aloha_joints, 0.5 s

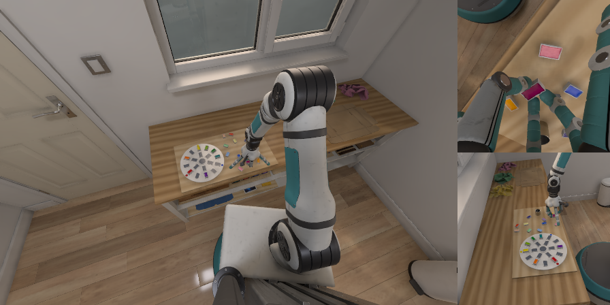R joints -15 39 118 0 23 5, 490 118 57, 0 0 -100, 98 19 0, 19, tips 0 -18 147, 109 -35 133, 10 14 147, -10 14 147, -108 -35 134. Torso joints 693. Camera 12 193 886, 54 5 -84, 9 -100 0
[-0.268, 0.689, 2.061, -0.002, 0.393, 0.080, 0.12, 0.000, -0.018, 0.147, 0.109, -0.035, 0.133, 0.010, 0.014, 0.147, -0.010, 0.014, 0.147, -0.108, -0.035, 0.134, 0.693]

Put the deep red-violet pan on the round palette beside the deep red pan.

[-0.480, 0.666, 2.056, 0.004, 0.418, -0.097, 0.02, 0.000, -0.014, 0.145, 0.107, -0.035, 0.135, 0.009, 0.011, 0.146, -0.009, 0.012, 0.146, -0.105, -0.034, 0.135, 0.693]
